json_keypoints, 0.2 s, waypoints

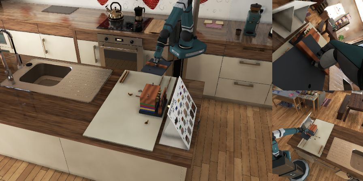R 305 -460 246, -10 -10 -99, 61 -80 2, 6, tips 17 32 124, 17 61 126, 6 45 63. Base. Camera 1734 -1345 1227, -72 36 -59, 45 89 -2
{"arm": {"points": [317.0, -447.2, 364.5, 297.5, -449.2, 245.4, 313.2, -469.9, 246.0], "thumb": [16.5, 32.0, 124.0], "index": [16.6, 60.9, 125.6], "middle": [6.4, 45.1, 63.0]}, "base": [0.0, 0.0, 0.000]}

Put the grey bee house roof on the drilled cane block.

{"arm": {"points": [315.5, -446.8, 365.6, 298.2, -451.2, 246.5, 310.3, -467.1, 247.0], "thumb": [18.2, 52.0, 117.0], "index": [19.3, 39.9, 117.4], "middle": [6.4, 45.1, 62.9]}, "base": [11.1, -0.1, -0.025]}
